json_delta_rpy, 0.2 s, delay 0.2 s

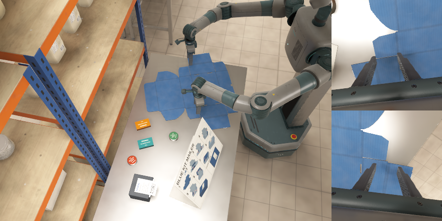R 717 -202 58, -2 5 -100, 2 -100 -5, 60. L 733 193 68, -1 -5 -100, 3 -100 5, 60. Base. Camera 959 1126 1626, -2 -52 -86, -99 11 -5

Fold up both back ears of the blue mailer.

{"right": {"position": {"x": 0.2, "y": 0.5, "z": -0.1}}, "left": {"position": {"x": 0.3, "y": 0.9, "z": -0.6}, "rotation": {"roll": -0.5, "pitch": 0.1, "yaw": -0.2}}}
